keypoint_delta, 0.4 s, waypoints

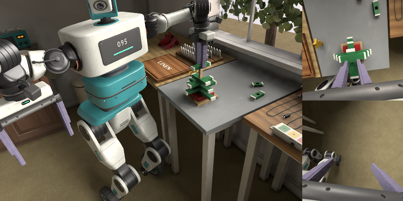R -337 401 431, 0 100 0, -70 0 -71, 128. L 188 464 966, 0 100 0, 44 0 -90, 28. Base. Camera 653, -6 55 83, 99 11 0

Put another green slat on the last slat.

L499535501489499524513499475 B500500500
